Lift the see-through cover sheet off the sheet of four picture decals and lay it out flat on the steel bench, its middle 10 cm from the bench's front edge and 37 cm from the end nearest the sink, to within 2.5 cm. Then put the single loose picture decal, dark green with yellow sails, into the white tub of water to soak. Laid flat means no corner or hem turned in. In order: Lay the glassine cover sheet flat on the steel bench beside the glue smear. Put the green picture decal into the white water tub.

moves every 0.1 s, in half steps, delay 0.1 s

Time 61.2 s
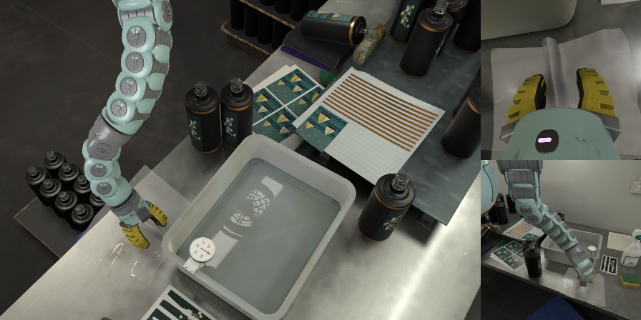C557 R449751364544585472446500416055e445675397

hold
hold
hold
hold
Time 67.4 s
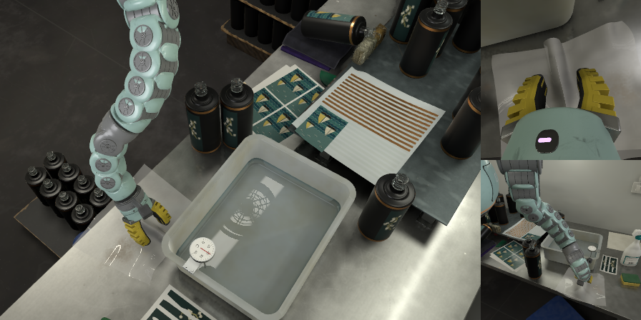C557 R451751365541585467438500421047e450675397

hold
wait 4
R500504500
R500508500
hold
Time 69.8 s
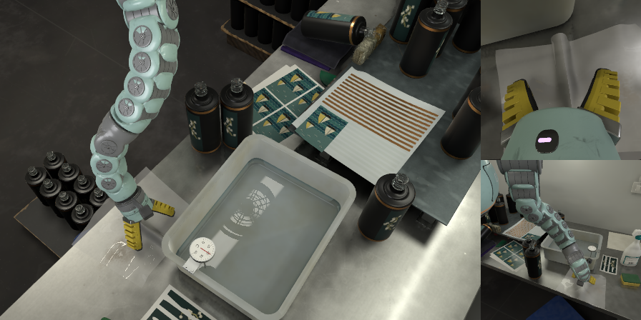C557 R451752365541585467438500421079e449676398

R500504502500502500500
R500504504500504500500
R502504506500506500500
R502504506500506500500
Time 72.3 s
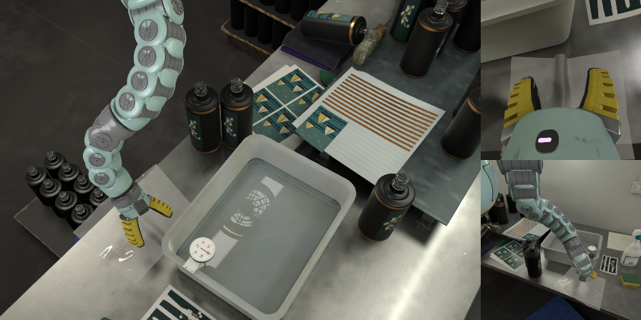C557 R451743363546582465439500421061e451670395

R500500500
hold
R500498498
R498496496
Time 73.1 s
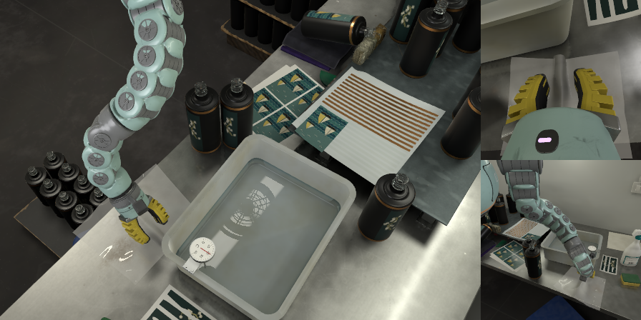C557 R451742362545582465439500421041e451670395

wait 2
R500512500
R500526500
R498534502
R500532502e480518504
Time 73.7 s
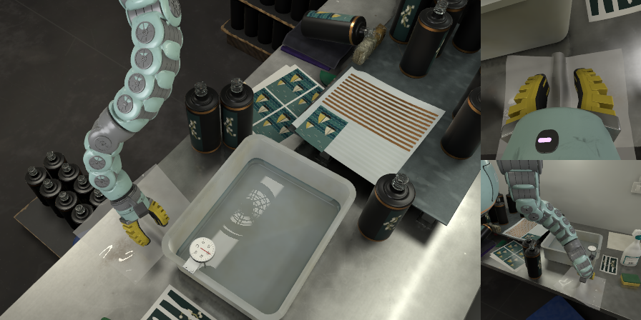C557 R451747362546582465439501421041e449673396

R500520502500500500500
hold
hold
hold
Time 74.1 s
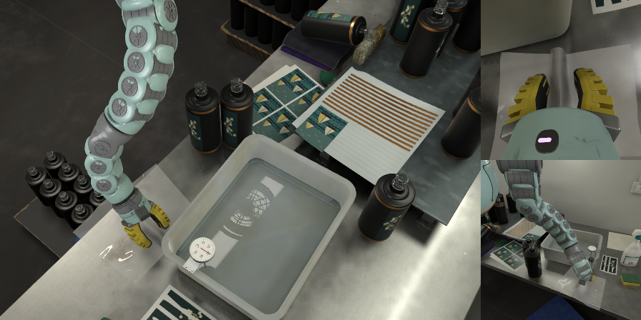C557 R451749362546582465439501421041e447674396

hold
R500506500
R500514500
R498518500
R498518500
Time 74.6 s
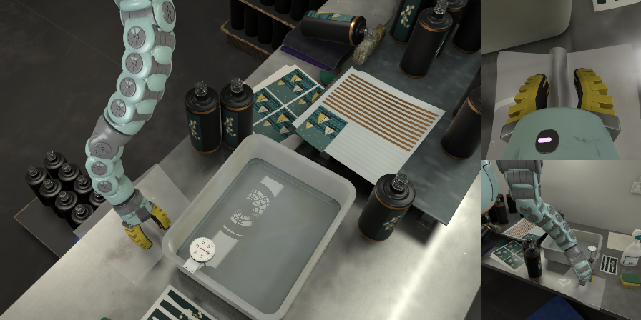C557 R451751362546582465439501421040e445676397

R498514502
hold
R500510506
R500508506
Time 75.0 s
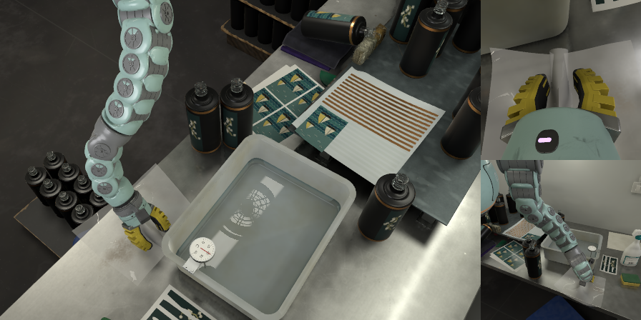C557 R451752362546581465439501421039e445676397

hold
hold
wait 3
R498508506502500500539
hold
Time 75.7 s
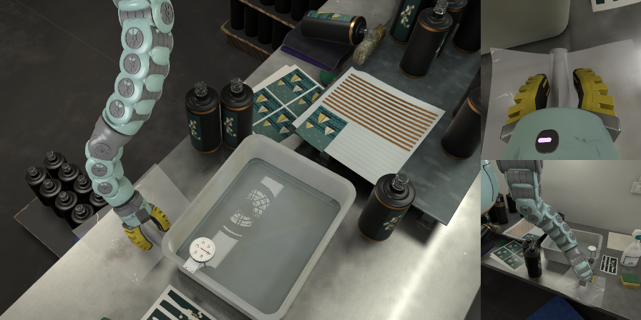C557 R451752362546582465439501421039e445676397

hold
hold
hold
R500506504
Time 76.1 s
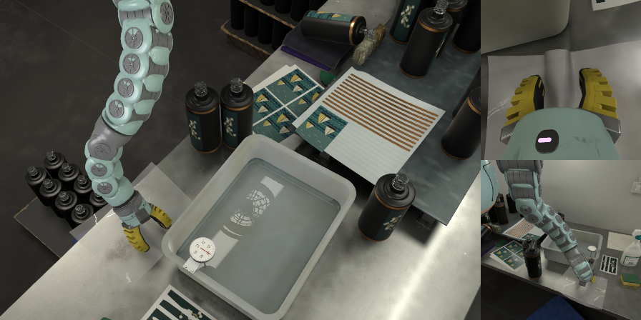C557 R451752362546582465439501421062e445677397

hold
hold
hold
R502500500
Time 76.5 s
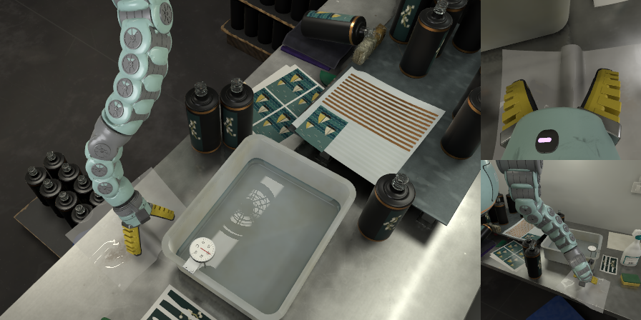C557 R451752362546582465439501421080e445677398

R502502500
R502504502
R502506502500498500500
R504508504500496500500
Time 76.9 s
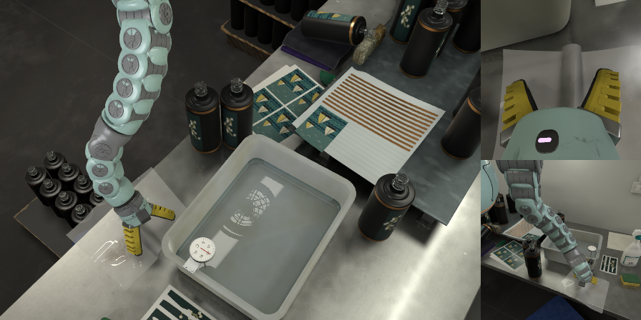C557 R451753362546582466439501421081e444677398

R504508506500494500500
R504508508500494500500
R506508510502494500500
R506508510502494500500
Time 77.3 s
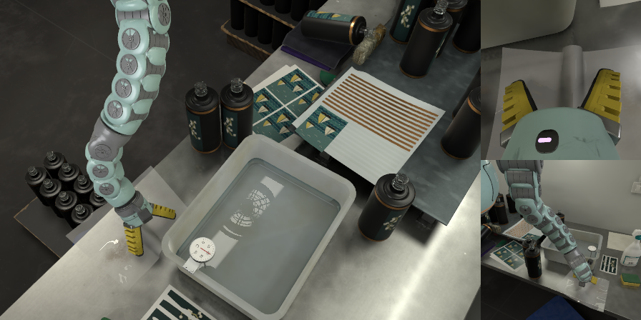C557 R452753363547582467442500419082e444678398

R506508510
R504506510502496500500
hold
R502508508
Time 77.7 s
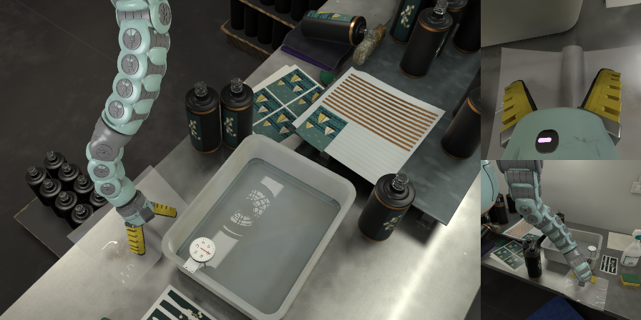C557 R453753364548582468444500417082e444678398

hold
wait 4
R504508508
R506506512502498500500
R512506516502494500500
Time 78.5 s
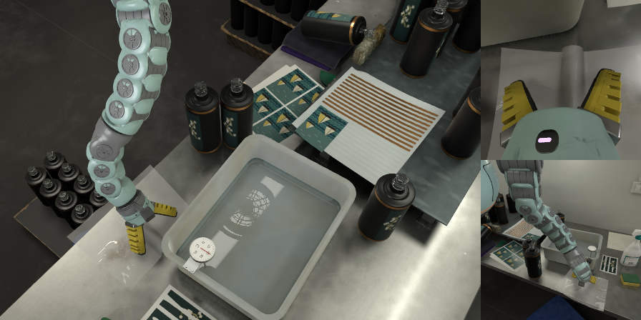C557 R453753364548582468444500417082e445678398

R514506518
R516506516500494498500
R514506516
R508506514502496500500
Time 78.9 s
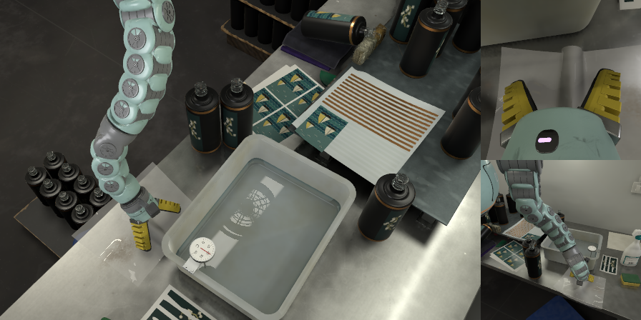C557 R456753367550581470447500415082e448677399

R506506512
R502506508
R502506506502498500500
R500506504
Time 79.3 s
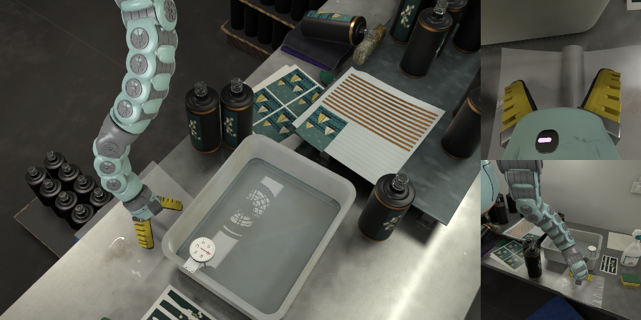C557 R456753368549582471448500414082e449677399

hold
hold
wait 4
R500472502e516474480
R496444502500502500500e526452470
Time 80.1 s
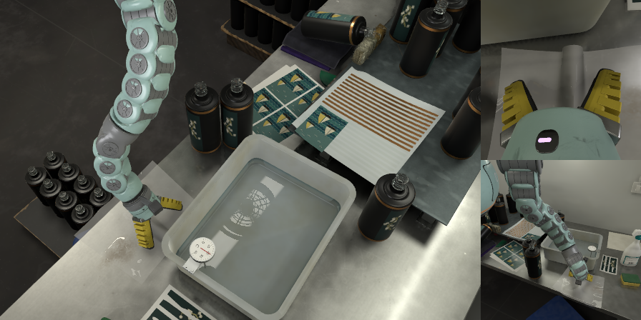C557 R456753368549582471449500414081e450676397

R484444492500514498500
R466468488502522498500
R468486492502518500500
hold
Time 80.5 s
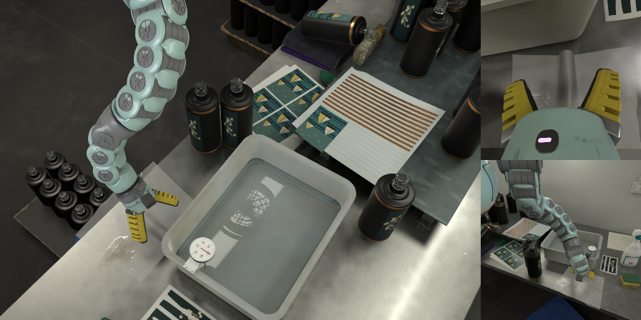C557 R452744367547582466440501420080e451669394

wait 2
R500500500
R500500500500500500460
R500498498500500500460
R498494496500500500460
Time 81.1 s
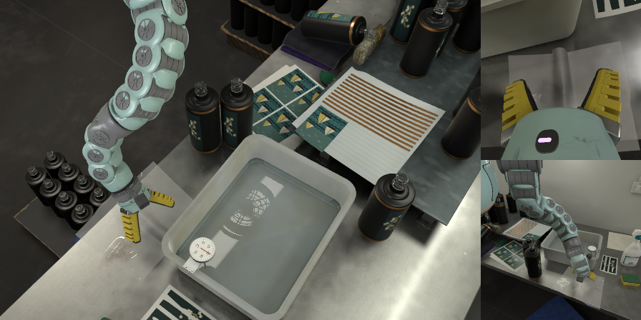C557 R451743366546582466439501421080e451669394

hold
hold
R500500500500500500460
R500500500500502500460
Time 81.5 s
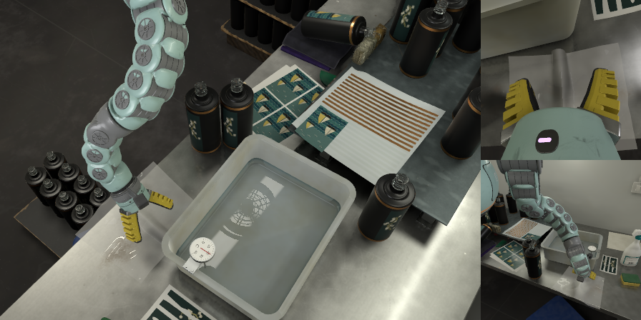C557 R451742366546582466439501421069e451668394

R500500500500500500460
R500500500500500500460
R500500500500500500460
R500500500500500500460
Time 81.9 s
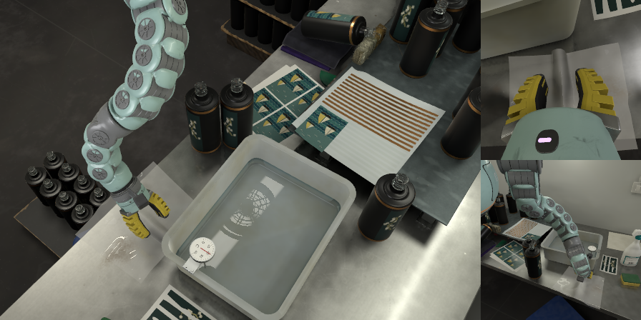C557 R451742366546582466439501421035e451668394

hold
hold
hold
hold
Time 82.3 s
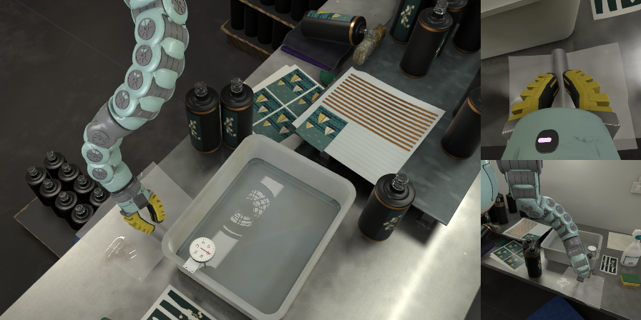C557 R451742366546582466439501421001e451668394

R500506500
R500512500
R500512500
hold
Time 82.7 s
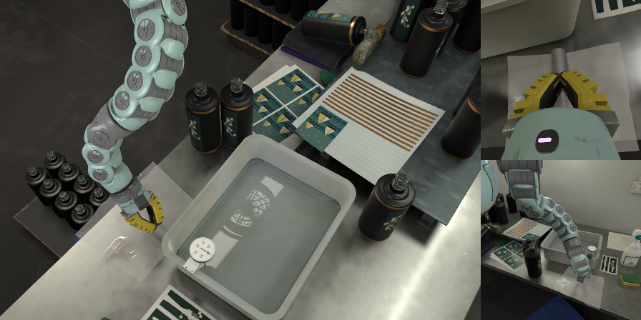C557 R451744366546582466439501421000e451670394

hold
hold
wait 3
R498506500
R498516500
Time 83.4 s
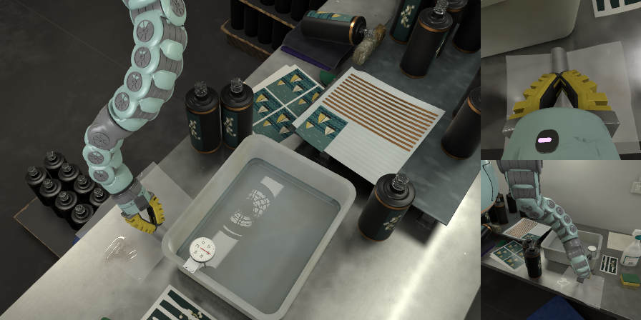C557 R451745366546582466439501421000e450670394

R498522500
R502524500
R502524500
R498520502
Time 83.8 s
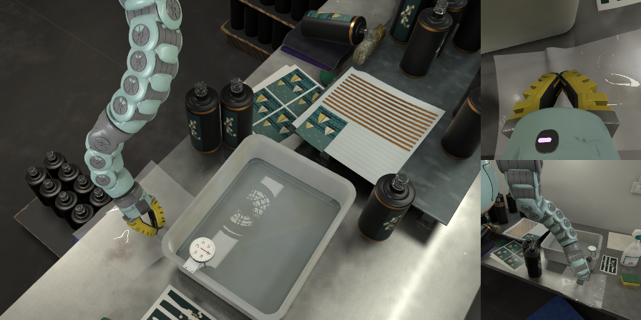C557 R451750365546582466439501421000e448674396

R498506502
hold
hold
R500504500
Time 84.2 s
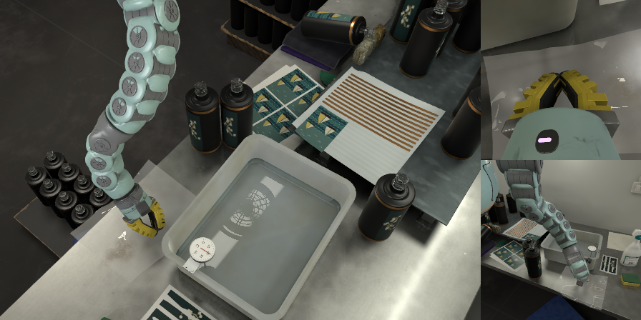C557 R451750366546582465439501421000e448674397

R500508500
R500508500
hold
hold
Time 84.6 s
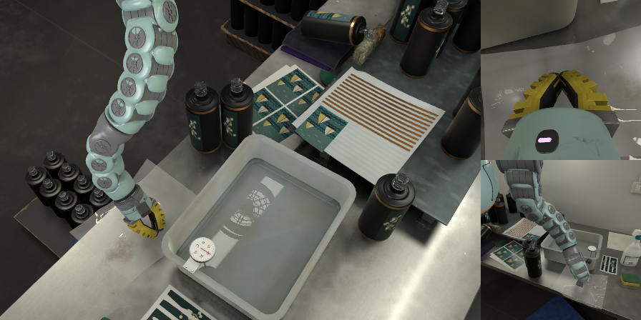C557 R451751366546582465439501421000e447675397

R500502502
hold
hold
hold
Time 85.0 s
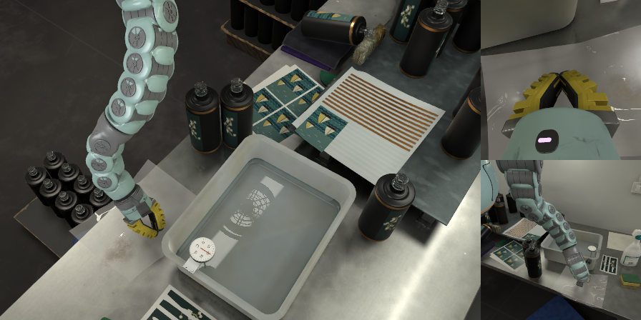C557 R451751366546582465439501421000e447675397

hold
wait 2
R500504500
R500506502
R500506502
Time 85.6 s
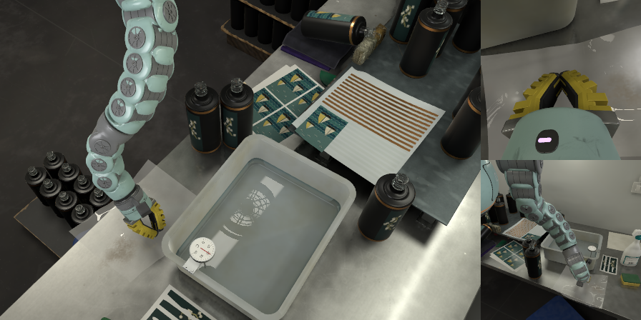C557 R451752365546582465439501421000e447676397

R500502502
R500480500
R500454500
R498426498502500504500
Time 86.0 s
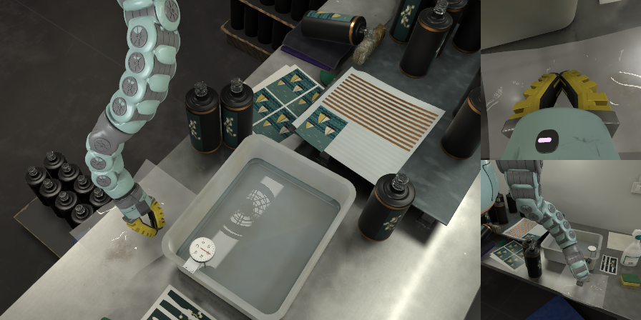C557 R451747366546582465439501421000e449672395

R496416504504500506500e526422472
R504432512506500504500e530442494
R502456508e528482518
R500470500502498502500e526498524
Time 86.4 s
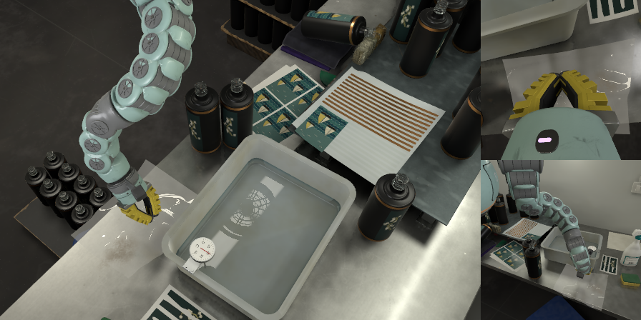C557 R450734368542585468438501421000e456661394

R496472494502500504500e518498516
R500474498e514496512
R502474502502500502500e516494514
R500474502e514494514
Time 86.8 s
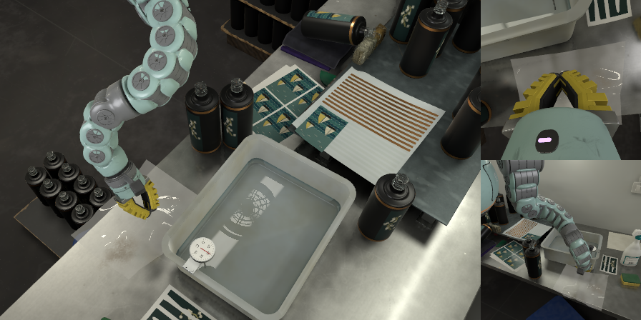C557 R449728369540586469438501421000e459660398

R498472500502498502500e510496512
R498466502504500504500e514494514
R500460502504500504500e516490516
R500470502e510494512
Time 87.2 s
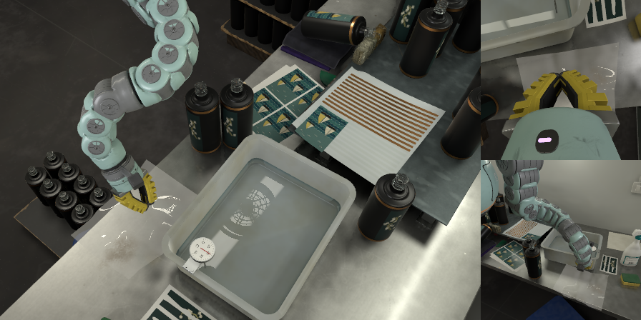C557 R448721370537588471438500421000e462658401

hold
hold
hold
R500518492498500498540
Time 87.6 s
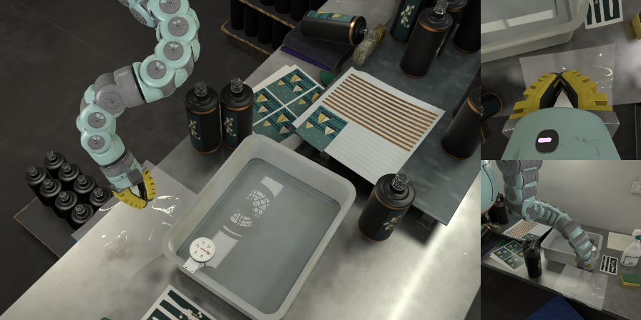C557 R448720370537588472439501421000e462658401

R500538488494500496540
R500550486494500494540
R502550488494498492540
R500548488494500492540
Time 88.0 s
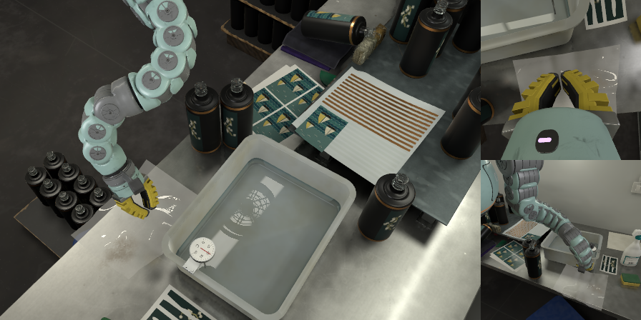C557 R450729367542585469439501421013e459665400

R498546490494500494540
R500544492496500496540e478522492
R500540494496500498540e480514488
R500536494496502500540e484512490
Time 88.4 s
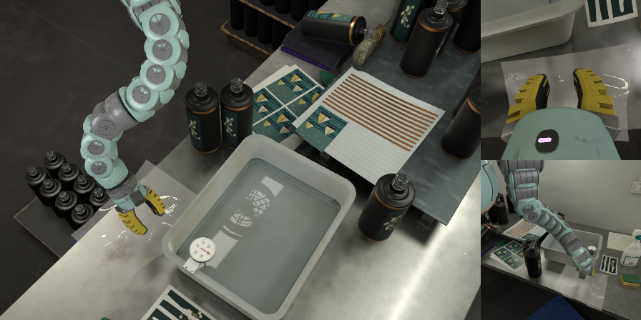C557 R450739365545583466439501421048e454670399

R500534496498500500539e484514496
R500530498e484514498
R500528500500500500500e484514500
R500528500e486514500
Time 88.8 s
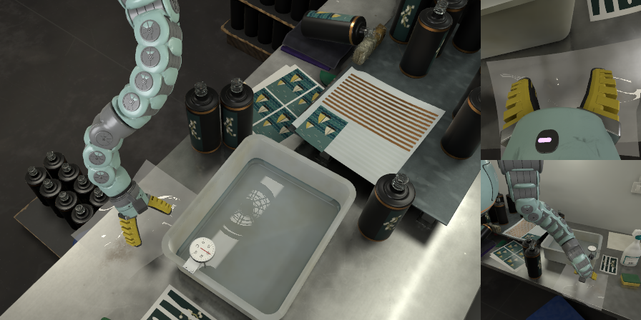C557 R451745364546582466439501421080e450673398

R498528500e486514502
R502526500e484514504
R500524500e484512504
R502516500
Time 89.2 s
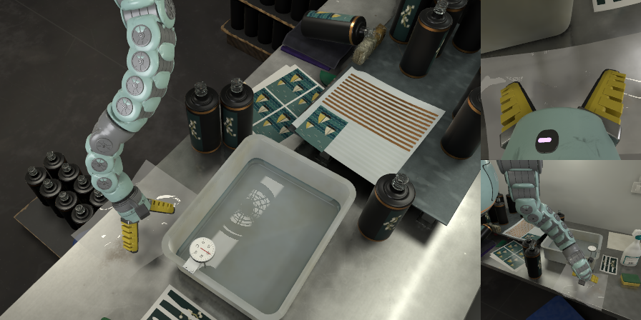C557 R451751363546582465439500421087e447676399

hold
hold
hold
hold
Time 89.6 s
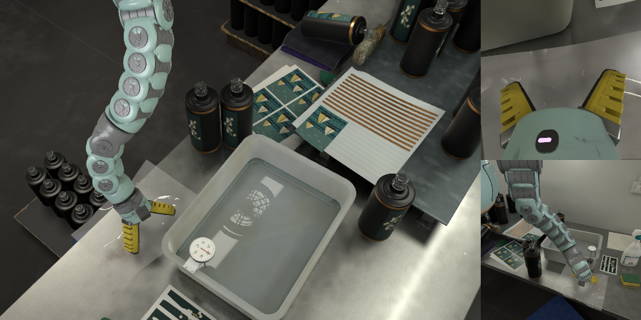C557 R451751363545582465439500421087e446677399

hold
hold
R500506500
R500512500
R498516500
